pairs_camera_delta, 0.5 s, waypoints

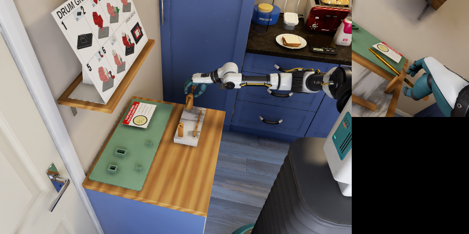R 78 -121 1373, -40 63 67, -90 -42 -13, 37, tips 15 21 124, 24 72 125, 7 73 126, -10 41 62, -21 39 58. Base. Camera 979, 0 -72 -70

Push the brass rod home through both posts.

position x=+7 y=-8 z=-44 thumb thumb_x=+0 thumb_y=+0 thumb_z=+0 index index_x=+0 index_y=+0 index_z=+0 middle middle_x=+0 middle_y=+0 middle_z=+0 ring ring_x=+0 ring_y=+0 ring_z=+3 little little_x=+0 little_y=+0 little_z=+1 | base forward=+0 left=+0 turn_left=+0.0
